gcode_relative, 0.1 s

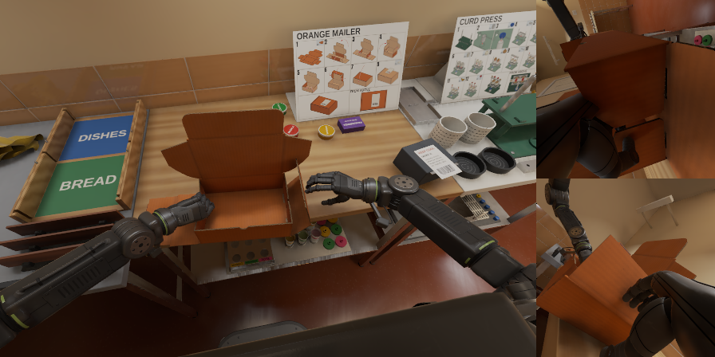R 437 -203 70, 25 67 -70, 24 65 72, 60, tips 13 3 104, 17 76 105, 3 76 105, -10 76 102, -23 77 91. L 490 107 49, 84 -18 -51, 17 98 -7, 0, tips 16 -33 91, 16 -45 91, 5 -38 52, -9 -36 47, -18 -35 42. Base. Head -10 54. Camera 123 -13 623, 58 -10 -81, -17 -98 0

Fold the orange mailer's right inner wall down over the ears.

T1 G91 G1 X2.3 Y12.8 Z2.9 A-0.5 B0.2 C2.0 S60.1
